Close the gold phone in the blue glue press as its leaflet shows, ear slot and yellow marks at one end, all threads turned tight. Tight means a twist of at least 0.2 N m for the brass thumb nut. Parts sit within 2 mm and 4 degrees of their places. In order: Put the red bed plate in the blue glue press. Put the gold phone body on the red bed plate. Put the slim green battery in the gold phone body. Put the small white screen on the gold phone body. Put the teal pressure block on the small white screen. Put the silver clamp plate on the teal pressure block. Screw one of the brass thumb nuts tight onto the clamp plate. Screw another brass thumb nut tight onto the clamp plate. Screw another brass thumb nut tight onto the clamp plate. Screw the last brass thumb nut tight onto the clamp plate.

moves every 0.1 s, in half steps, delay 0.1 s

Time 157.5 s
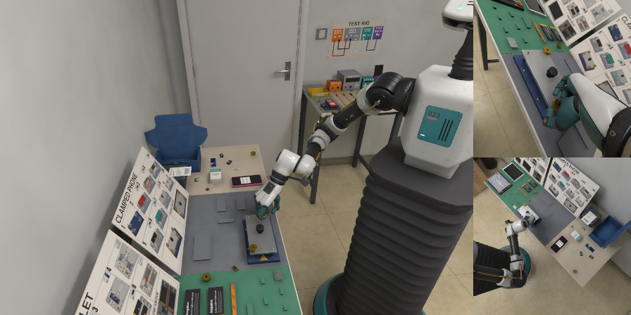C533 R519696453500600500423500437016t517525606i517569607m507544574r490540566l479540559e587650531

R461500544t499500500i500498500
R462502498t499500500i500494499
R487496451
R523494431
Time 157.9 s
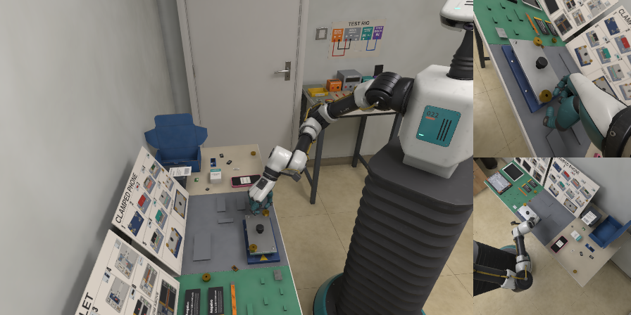C533 R512697457500600500423500437016t516525606i517568608m507544574r490540566l478539560e581643535

R542496454t501500500
R541496496t506504499
R514500541t503503499
R481500564t501501500
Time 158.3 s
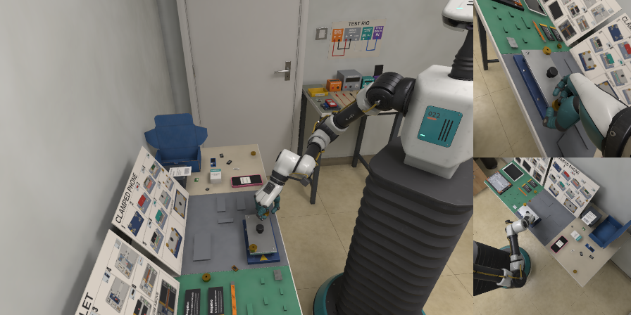C533 R519696454500600500423499436017t518525606i517570608m507544574r490540566l478539560e585645535

R459502545
R460502502t499500500
R487496453
R521494429
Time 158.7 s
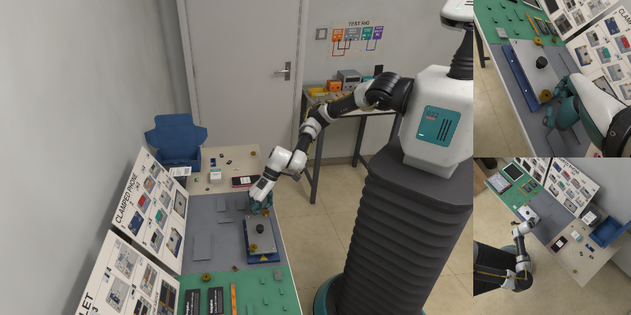C533 R512697457500600500423500437016t517525606i517568608m507544574r490540566l478539560e581643535

R542496454
R542496494t505504499
R514500541t503503499
R481502564t501501500
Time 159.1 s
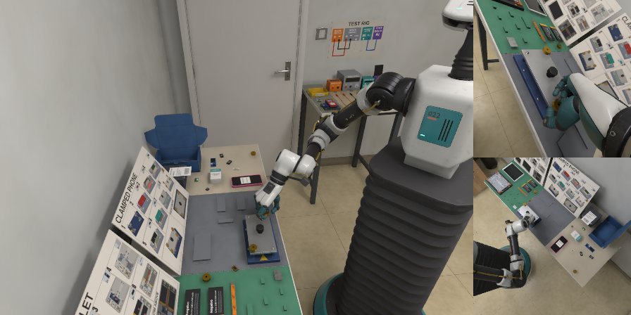C533 R519696454500600500423499436016t517526606i517570608m507544574r490540566l478539560e585645535

R461502544
R462502501t499499500
R486496452
R521494429
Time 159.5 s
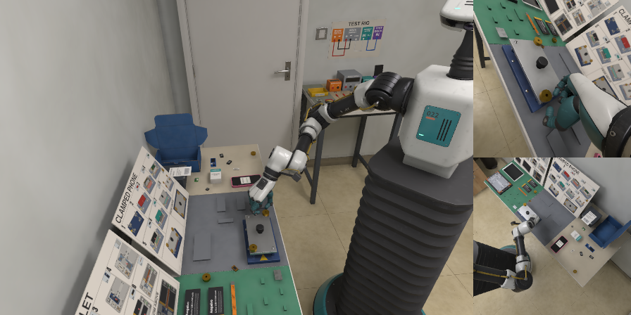C533 R512697457500600500423500437016t517525606i517568608m507544574r490540566l478539560e581643535

R542496454
R542496494t506504499
R514500541
R481502564t501501500
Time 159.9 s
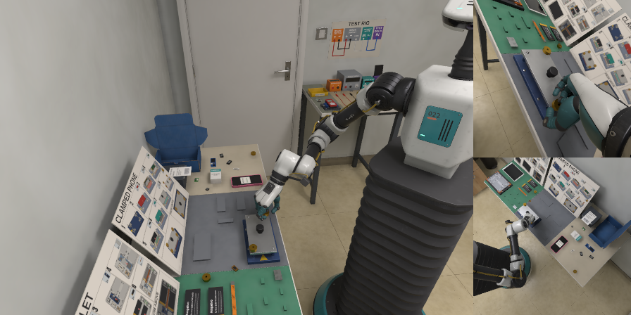C533 R519696453500600500423500437016t517525606i517568608m507544574r490540566l478539560e587650531

R459502545
R460502502t499500500
R488496452
R523494431
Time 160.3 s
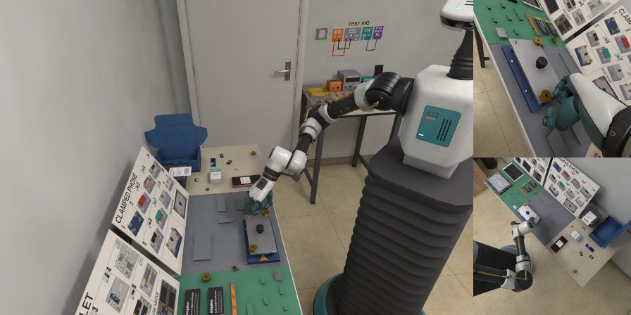C533 R512697457500600500423500437016t517525606i517568608m507544574r490540566l478539560e581643535

R542496454
R540496495t505504499
R514500541
R482500562
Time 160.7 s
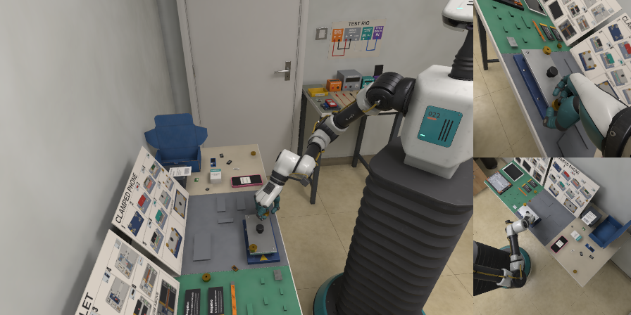C533 R519697453500600500423500437016t517525606i517568608m507544574r490540566l478539560e587650531

R461502544
R459502501
R486496452
R521494429
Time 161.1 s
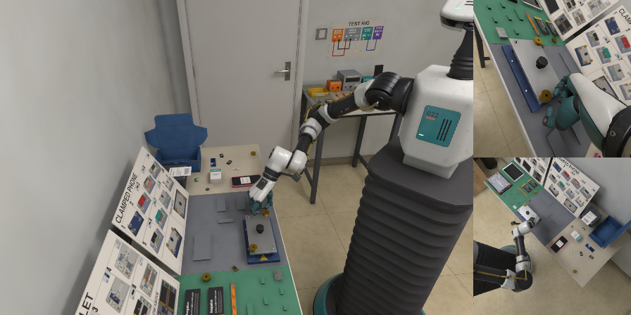C533 R512697457500600500423500437016t517525606i517568608m507544574r490540566l478539560e581643535

R542496454
R540496495
R514500541
R482502562
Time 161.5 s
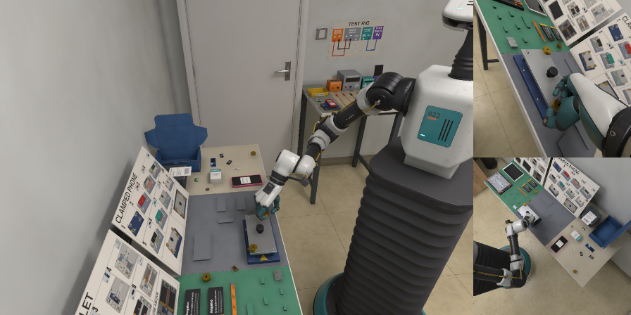C533 R519696454500600500423500436016t517526606i517570608m507544574r490540566l478539560e585645535

R461502544i500499500
R460502502i500494498
R487496453t499499500i500498499
R521494429
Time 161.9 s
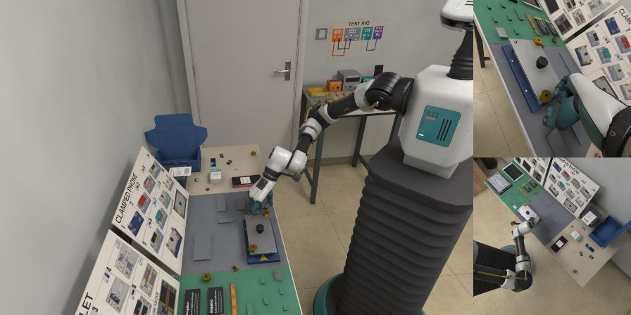C533 R512697457500600500423500437016t517525606i517568607m507544574r490540566l478539560e581643535

R536496441
R525496458t506503499
Rt504503498
Rt501501500
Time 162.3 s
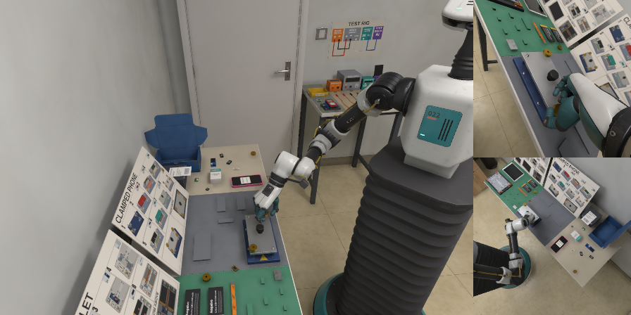C533 R517697449500600500423500436016t517525606i517568607m507544574r490540566l478539560e588654526

hold
hold
hold
R504496499
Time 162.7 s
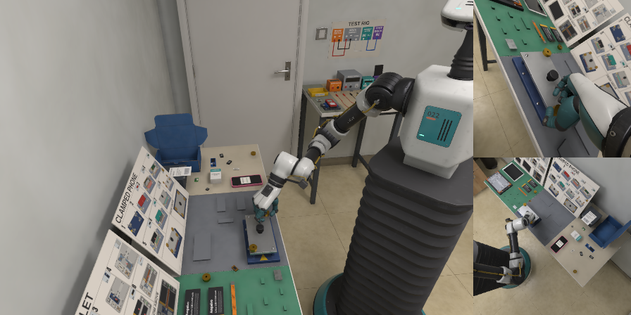C533 R516697450500600500423500437015t518526607i517568607m507544574r490540566l478539560e587654526

hold
R502498499
R500498500
hold
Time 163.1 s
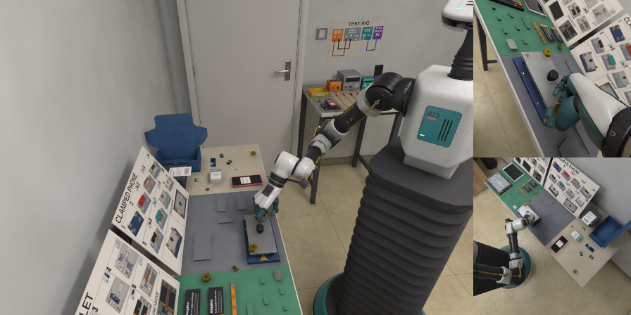C533 R517697450500600500423500437016t518526607i517568607m507544574r490540566l478539560e588653526

hold
R512498521
R519498544
R500498562
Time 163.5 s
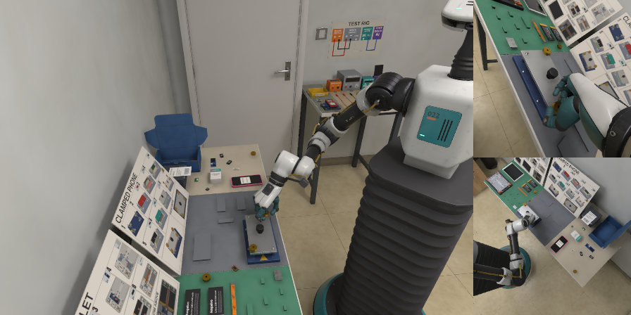C533 R518697454500600500423500437016t518526607i517568607m507544574r490540566l478539560e586647534

R471498556
R460502524
R471500475i501492499
R502496438i500498500
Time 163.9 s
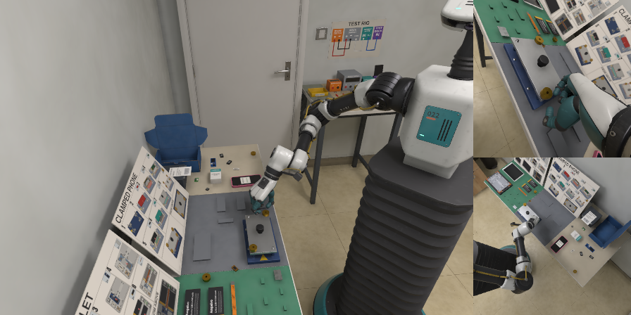C533 R513697459500600500423500437016t517525607i517568607m507544574r490540566l478539560e580639538

R534496435i500501500
R543496474i500501500
R531496521t502503498i500501500
R498500557t500501499
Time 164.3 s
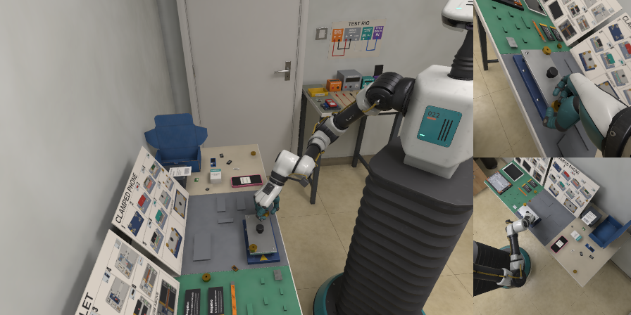C533 R518697453500600500423500437016t517525607i517568608m507544574r490540566l478539560e587651530

R470500557
R457504526i500494498
R469500476i500492498
R504496436i500498500
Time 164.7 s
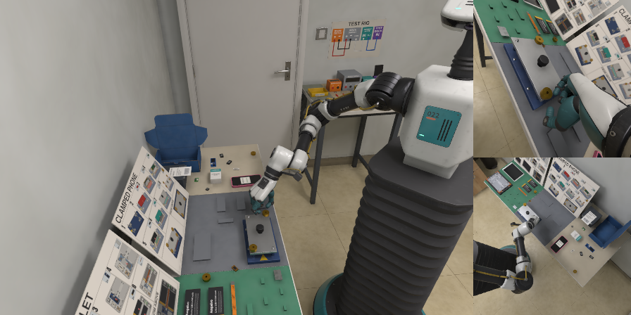C533 R512697459500600500423500437016t517526606i517568607m507544574r490540566l478539560e580639537

R534494435
R545496475t503502500i500501500
R530498519i500501500
R498502557
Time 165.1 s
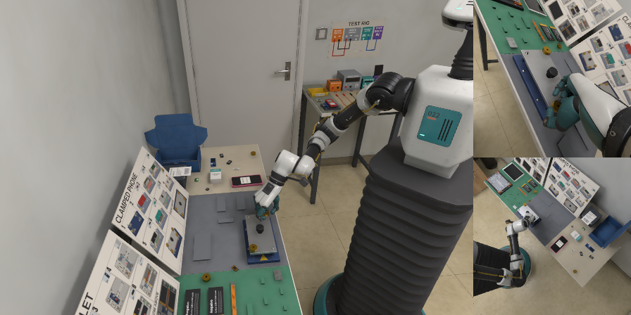C533 R518697453500600500423500437016t517525606i517568608m507544574r490540566l478539560e587651530

R468500558
R458502528i500494499
R471500478i500493498
R505496438i500498499
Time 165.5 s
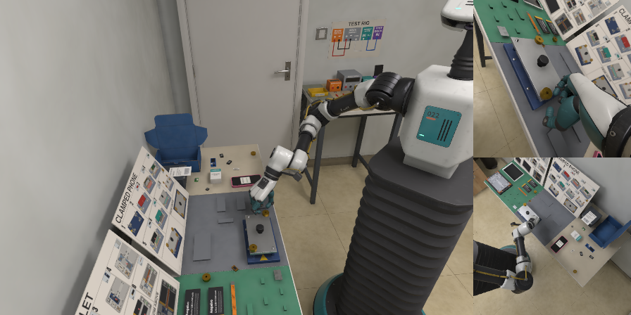C533 R512697459500600500423500437016t517525606i517568608m507544574r490540566l478539560e580639538

R534496435i500501500
R543496474
R530496519t502503499
R498500557t500501500
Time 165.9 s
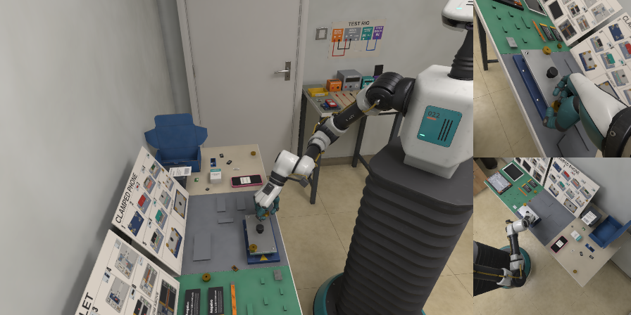C533 R519697454500600500423500437016t517525606i517569608m507544574r490540566l478539560e586647533

R469500560
R458504525i500494498
R471500475i500493498
R505496438i500498500
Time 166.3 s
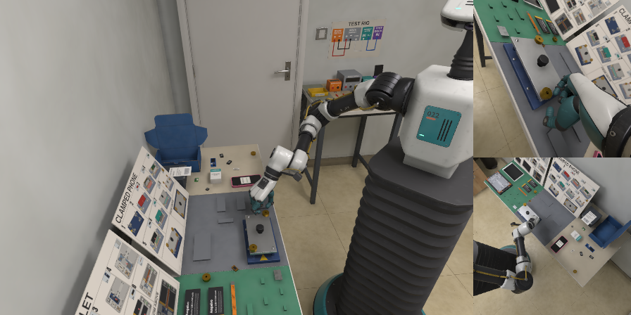C533 R513698460500600500423500436016t517526607i517569607m507544574r490540566l478539560e579635541

R535494436
R545496475
R530496519t503503498i500501500
R498500557t501501499
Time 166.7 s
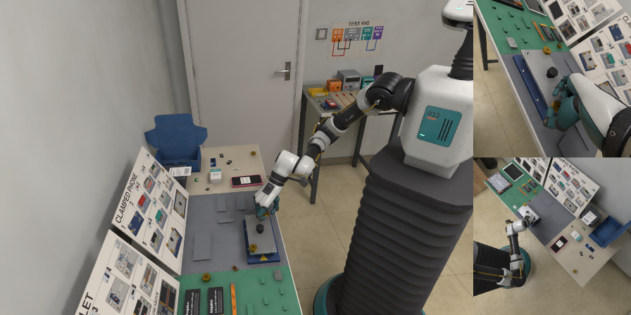C533 R518697453500600500423500437016t517525607i517568608m507544574r490540566l478539560e587651530

R470500557
R458504528i500494498
R471500478i500493498
R505496438i500498500
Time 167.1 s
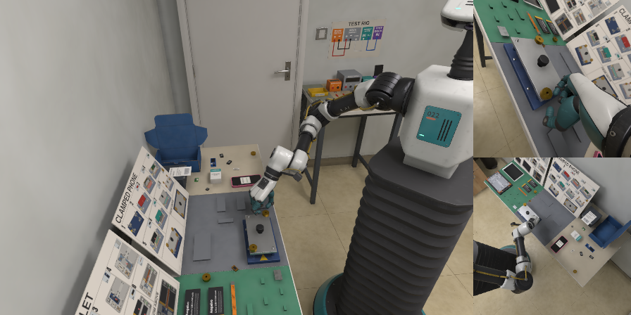C533 R513698460500600500423500436016t517526606i517569607m507544574r490540566l478539560e579635541

R534494435
R545496475t502502500i500501500
R530498519t502503499
R498502557t501501500
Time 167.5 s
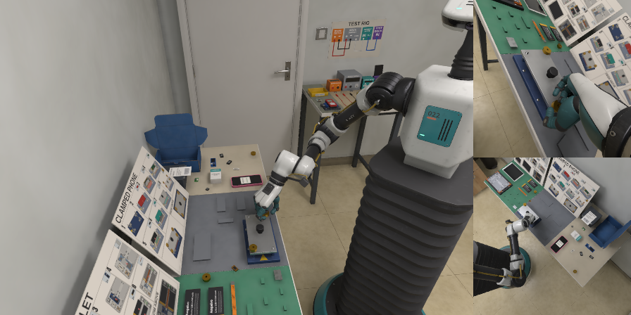C533 R519697454500600500423500437016t517525606i517568607m507544574r490540566l478539560e587647533

R468500558
R457502526i500494499
R471500478t499499500i500493499
R505496438i500498500
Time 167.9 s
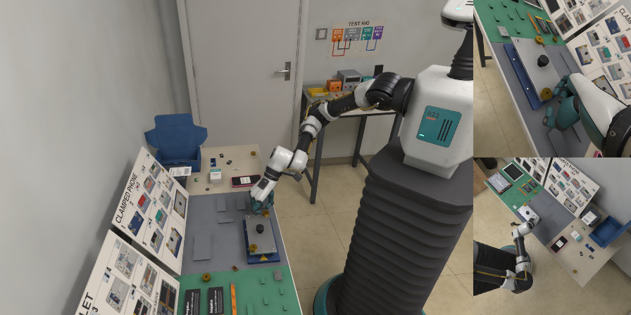C533 R512698459500600500423500437016t517525606i517568608m507544574r490540566l478539560e581640537

R535496436
R545496475t502502500i500501500
R530496519t503503499
R497500558
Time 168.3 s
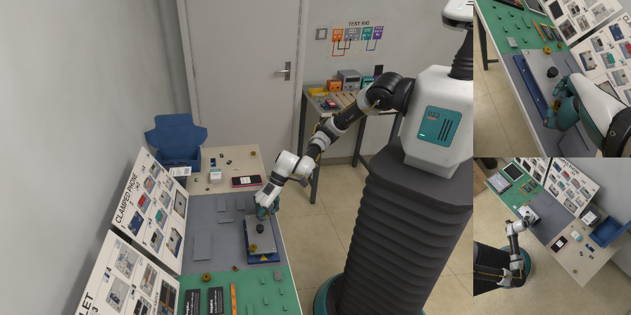C533 R518697453500600500423500437016t516525607i517568608m507544574r490540566l478539560e587651530

R468500558
R457504526i500494498
R471500475i500493498
R505496438i500498500
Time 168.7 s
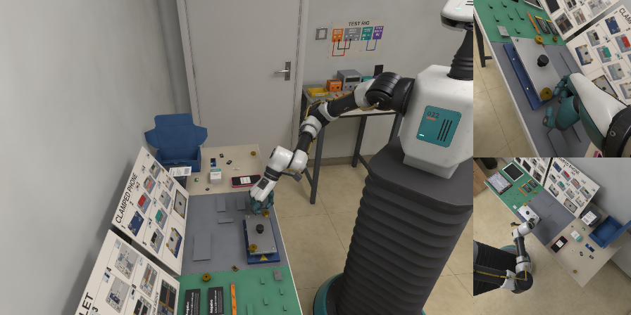C533 R512698459500600500423500437015t518526606i517568607m507544574r490540566l478539560e581640537

R535494436
R545496475i500501500
R531498521
R498502557
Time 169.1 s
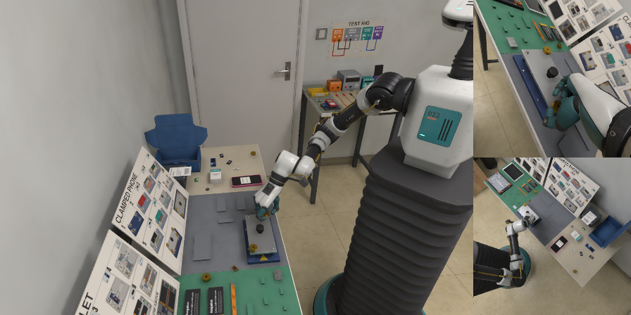C533 R519697454500600500423500437016t517525607i517568607m507544574r490540566l478539560e587647534

R468500556
R457502526i500494499
R471500478i500492499
R505496438i500498500
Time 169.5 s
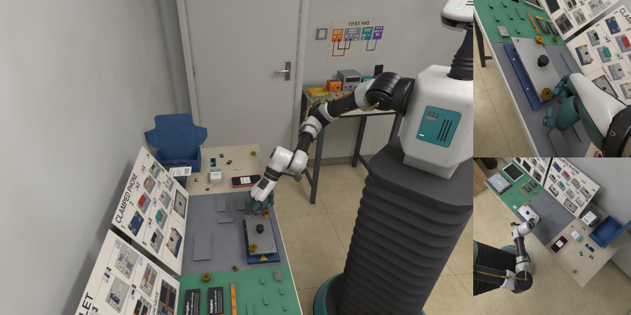C533 R512698459500600500423500437015t518526606i517568608m507544574r490540566l478539560e581640537

R535496436
R546496474i500501500
R530496519
R497500555
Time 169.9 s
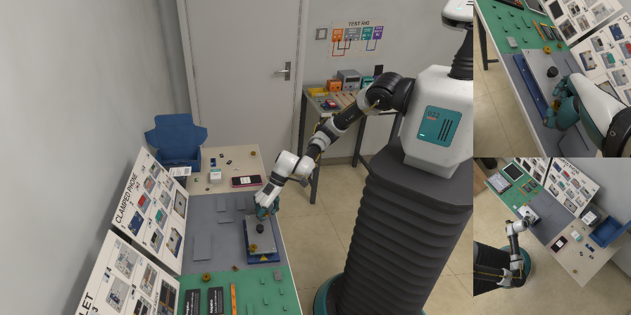C533 R518697453500600500423500437016t517525607i517568608m507544574r490540566l478539560e587651530

R468500558
R456504529
R469500479i500493498
R505496438i500498499
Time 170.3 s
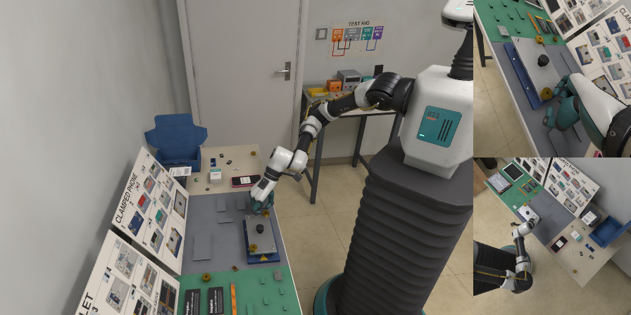C533 R513698460500600500423500436016t517526606i517569608m507544574r490540566l478539560e579635540

R534494432
R534494450i500501500
R515494471
hold
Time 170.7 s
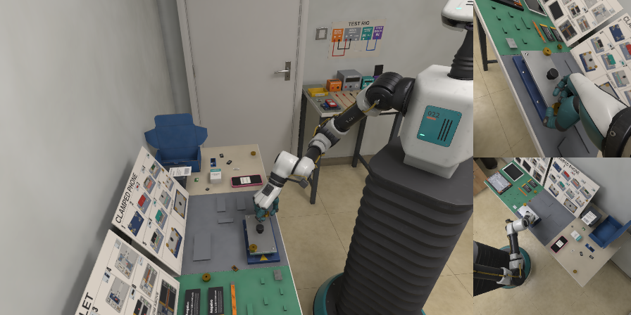C533 R517697450500600500423500436016t517525607i517568607m507544574r490540566l478539560e588653527

R497500500
hold
hold
hold
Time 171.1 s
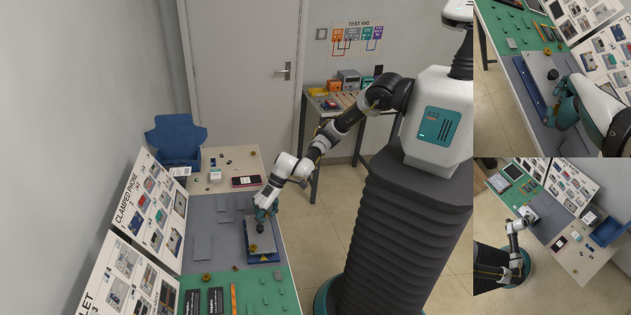C533 R517698450500600500423500437016t517526607i517569607m507544574r490540566l478539560e588654526

R502498496
hold
hold
hold
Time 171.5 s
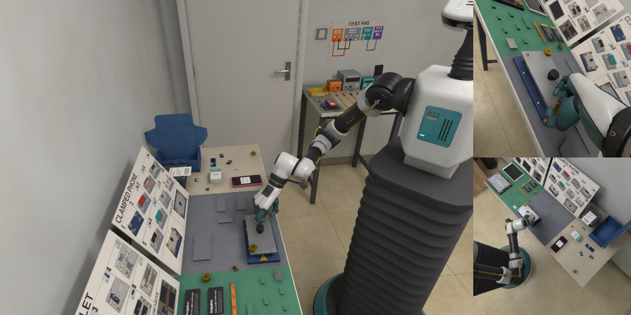C533 R517698450500600500423500437016t517526607i517569607m507544574r490540566l478539560e588654526

R511498522
R516498544
R498498559
R471496553
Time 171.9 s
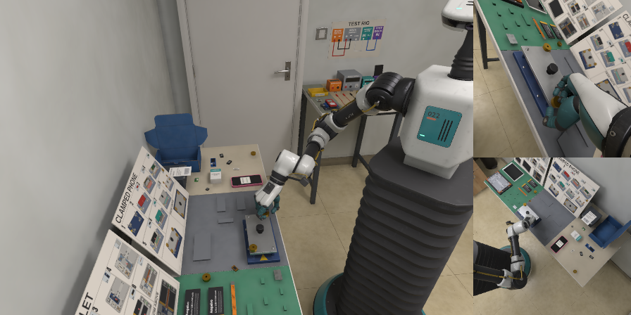C533 R518697455500600500423500436017t517526607i517571608m507544574r490540566l478539560e587648533

R461500522i500494499
R472500476i500494499
R505498441i500498500
R534496438i500501500
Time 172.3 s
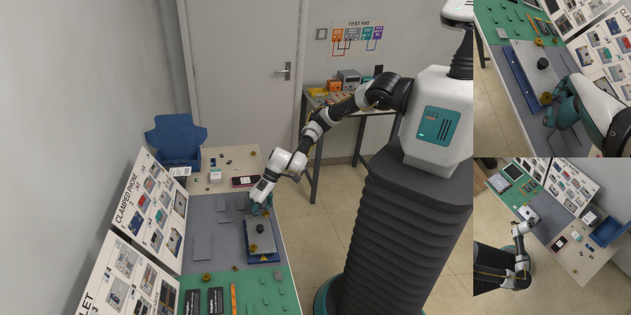C533 R513698456500600500423500437018t516523607i517568608m507544574r490540566l478539560e583646533

R542494475i500501500
R530494517
R497500555
R468500556
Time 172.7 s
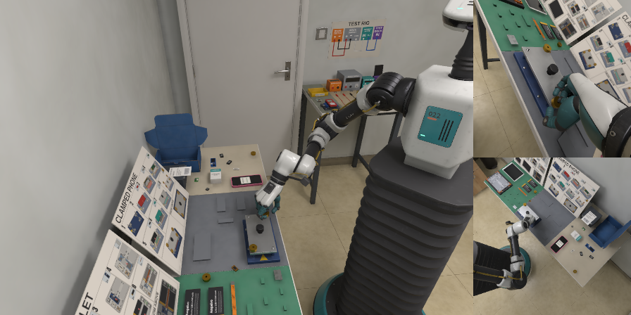C533 R519697454500600500423500436017t517526607i517571608m507544574r490540566l478539560e587648533

R454502529
R470500481i500493498
R508496441i500498500
R535496436
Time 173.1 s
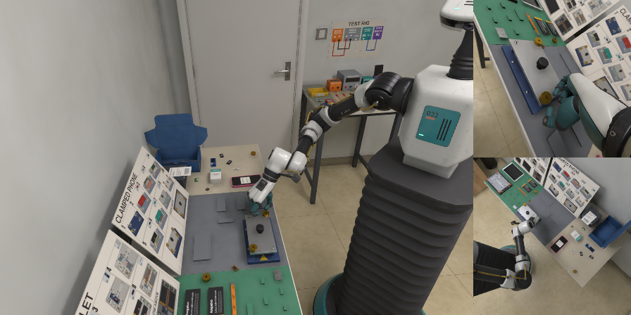C533 R513698456500600500423500437017t515524607i517568608m507544574r490540566l478539560e583645533

R529494473t502501500i500501500
R506490513t503503499
R492496531
hold
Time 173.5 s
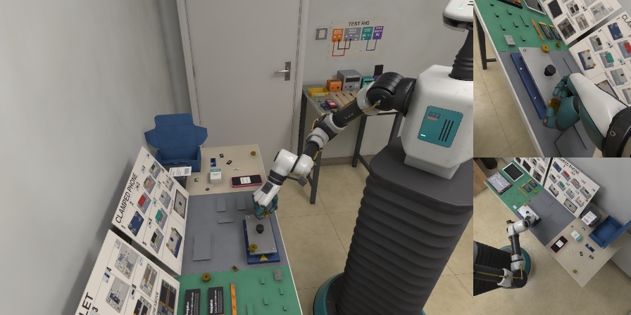C533 R516697455500600500423500436016t517526607i517568608m507544574r490540566l478539560e584645535

hold
Rt500499500
hold
hold
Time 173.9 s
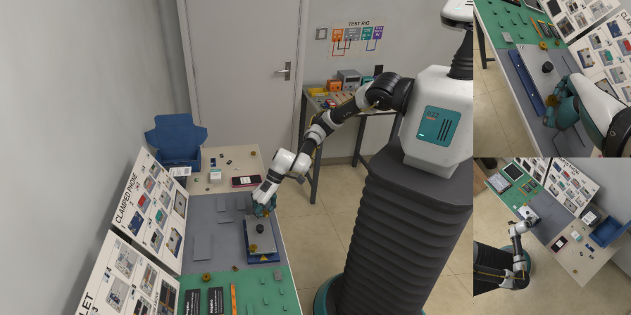C533 R516697456500600500423500437016t517525607i517569608m507544574r490540566l478539560e584644535

R500496500
Rt500506500i501494500
Rt500508499i500496499
Rt500509496i501491496m500500498r500501498l501501498
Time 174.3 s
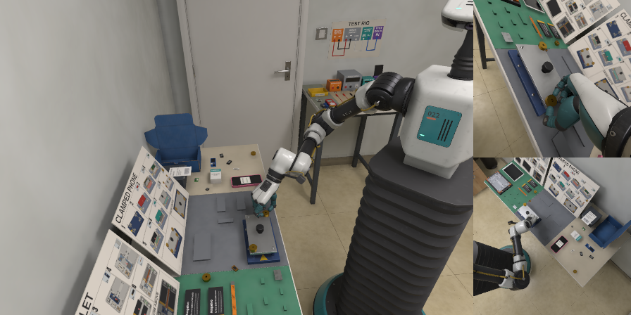C533 R515697456500600500423500437011t517529607i517567608m507544574r490540566l478539560e583643536

Rt501515492i503484491m500500497r500500497
R502498499500504500500t503521488i505479487m500500497r500500497l501500497
R503496497500530500500m500500497r500500497l500500497
R503496497500558500500t503521489i505479488m500500497r500500497
R505496496500576500500t503523488i505477487m500500497r500500497l501501498
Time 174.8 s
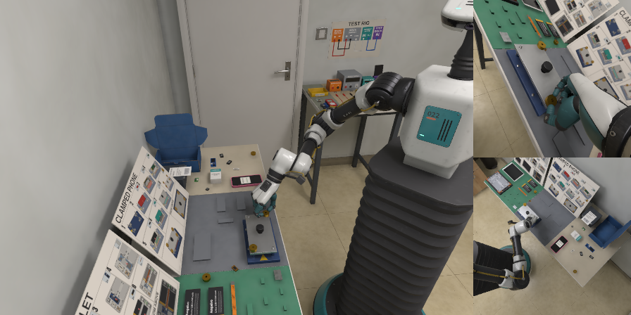C533 R516697456500600500419500442010t517530606i517567607m507544570r490540563l479539556e585646534

R503498495501580502500t504523487m500500497r500500497l501501498
R502498496501582502500i505477486m500500497l500501498
R502498496501580502500m500500497r500501497l500500498
R500498494500582500500
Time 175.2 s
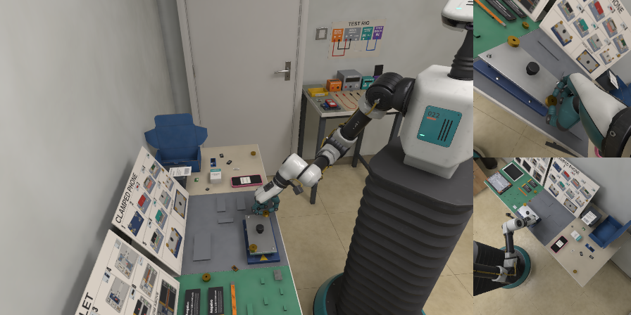C533 R516697456500600500401500489010t513530607i518566608m507544566r490540559l479540553e597663515

R500498494500576500500t508523486m500501498l500501498
R500498494503552500500
R502498496503522500500t512523486r500501499
R502498499
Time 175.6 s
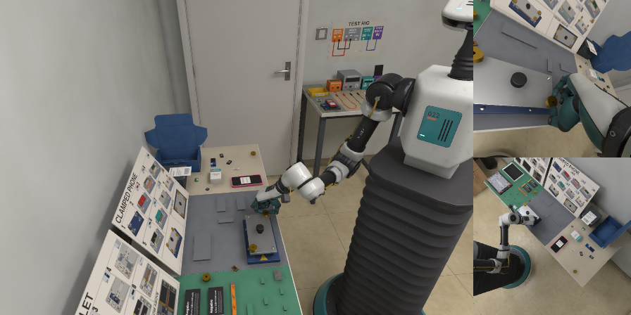C533 R516697455500600500406500535010t509530606i519566608m507545563r490541557l478541551e600670495

hold
Rt514524486i504478487m500500499r499502499
Rt508513494i501488494r500501500
Rt499500500i501500500m500500501r500499500
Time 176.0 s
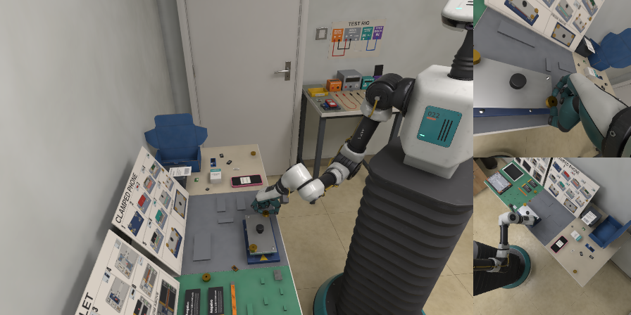C533 R516697455500600500407500537010t509530606i518566608m507545563r490543556l478542551e600670494

Rt499498500i501502500m500500501
Rt498495501i500504500
R500498497500502500500t499495500i499505500
R500498497t501496500i500503500m500500501r500500501l500500501
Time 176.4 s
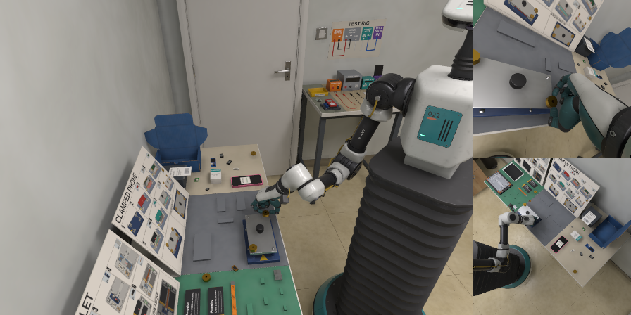C533 R516697455500600500407500537015t508527607i518569608m507545564r490541556l478542551e600670494

Rt505498500i500501500m500499505r500499502l500499504
Rt506499500i499500500m500500506r500499505l500499503
Rt506499500m500500506l501498505
Rm500500505l500500503
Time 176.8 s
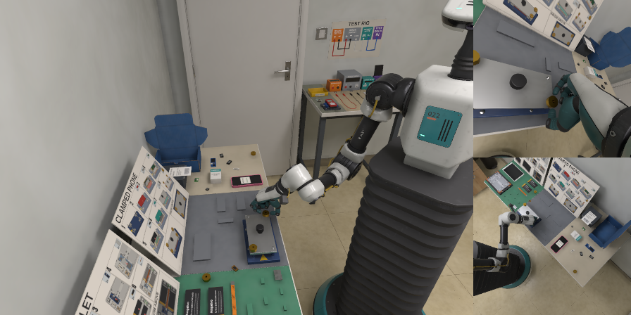C533 R516697455500600500407500538019t512524607i518571608m507544568r490540559l478541554e600670494

Rt503500500m500499504r500501504l500500503
Rr500500504l500500502
Rt501500500r500500503
R502498499500494500500r500500502
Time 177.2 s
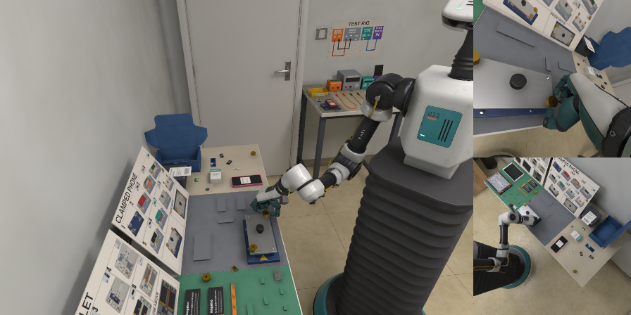C533 R516697455500600500407500538019t517524607i517571608m507543573r490541564l478540558e600670494

R501498504500460500500l501500501
R501498507500422500500
R501496507500400500500l500499501
R501496502498392501500
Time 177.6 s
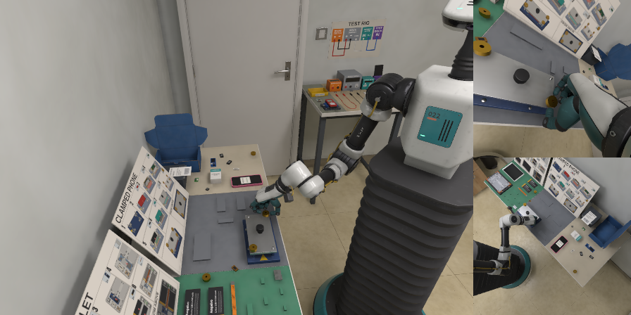C533 R516697456500600501400500506019t517524607i517571608m507543574r490541566l479540559e597665512

R500496497497392500500
R500496494499398498500t501506500i501494500
R500496494499434498500t501512500i501488500
R500496494i501491500
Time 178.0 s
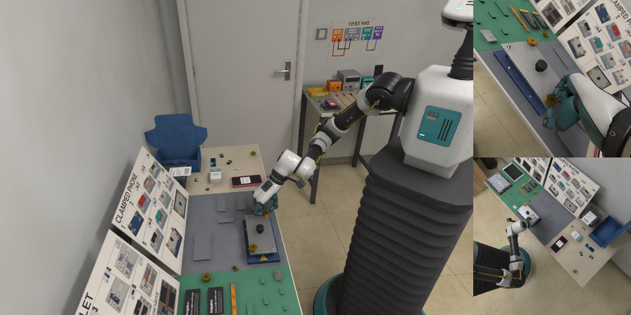C533 R516697457500600501415501447017t517525607i517569608m507543574r490541566l478539560e587649532

Rt500506500i500502499
Rt500504496i502490494m500500499r500500499l501501499
Rt502513491i504481488m500500497r500500497l501500497
R500498497500504500500t503519487i506474484l501500497
